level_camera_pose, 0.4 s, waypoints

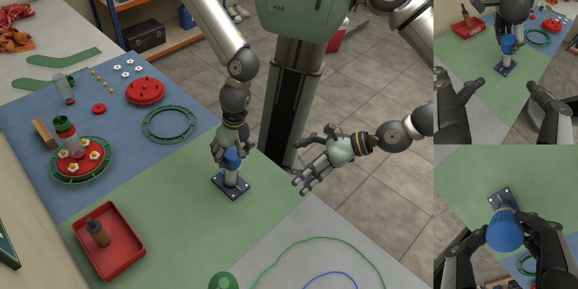R 44 713 559, 0 100 0, -96 0 -29, 51, tips 0 -36 145, 23 24 146, 0 33 147, -23 24 146. L 223 655 511, -80 58 19, 22 -1 97, 75, tips 0 47 145, 23 -100 131, 0 -45 147, -23 -100 131. Base. Camera 862, 0 76 65, 100 0 0
R511678390500600500404500471051t500500500i500500500m500500500r500500500 L556664378420558519522499597075t500500500i500500500m500500500r500500500 B500500500

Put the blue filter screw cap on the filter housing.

R511679390502600500409501542036t500527492i500488497m500479495r500488497 L556664378420558519522499597076i500497497r500497497
